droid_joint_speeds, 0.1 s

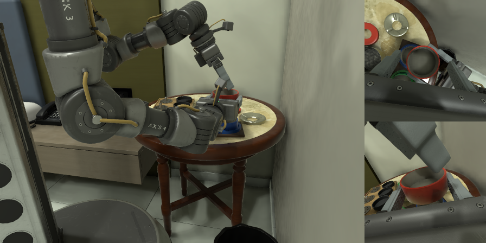R joints -3 -4 -5 75 -40 11 -15, 496 -8 269, 72 69 0, 69 -72 0, 78. L joints 16 -2 -36 103 -29 -88 -136, 494 -10 327, 46 -19 -87, -38 -93 0, 96. Torso joints 663. Base. Camera 56 -697 532, 36 85 -38, 91 -40 -4

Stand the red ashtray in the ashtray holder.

[0.00, 0.00, 0.00, 0.00, 0.00, 0.00, 0.00, 0.38, 0.08, 0.20, -0.29, -0.16, 0.10, 0.27, 0.22, 0.13, 0.000, 0.000, 0.000, 0.00]
